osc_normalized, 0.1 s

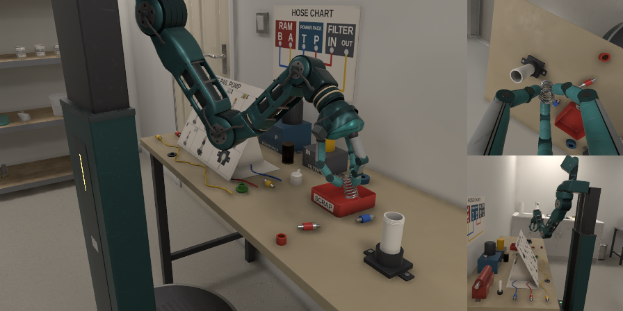R 219 -516 175, 7 -28 -96, 21 94 -26, 23, tips 0 -17 153, 19 11 152, -17 10 153. Base. Camera -433 -1002 527, 55 75 -36, 80 -60 -2

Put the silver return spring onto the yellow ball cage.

[0.033, -0.120, 0.006, 0.080, 0.031, 0.035, 0.89, 0.000, 0.000, 0.000, 0.000, 0.000, 0.000, 0.000, 0.000, 0.000, 0.000, 0.000, 0.000]
